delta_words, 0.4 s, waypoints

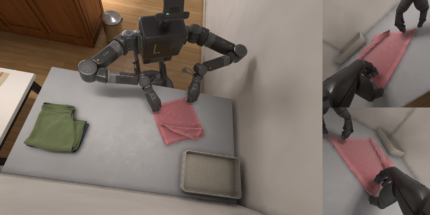R 80 1000 417, 4 100 -5, 64 -6 -77, 41, tips 15 19 124, 21 75 126, 4 75 125, -13 75 122, -27 77 110. L 320 1000 492, -1 100 -6, 17 7 98, 41, tips 15 -19 124, 21 -75 125, 4 -75 125, -12 -75 122, -28 -77 109. Base. Camera 1039, 11 92 37, 99 -12 0

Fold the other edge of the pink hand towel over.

R right 1 down 22 near 5 close 1t500500500i500500500m500500500r500500499l500500500 L left 1 down 22 ccw 1 open 1t500500500i500500500m500500500r500500500l500500500 B500500500
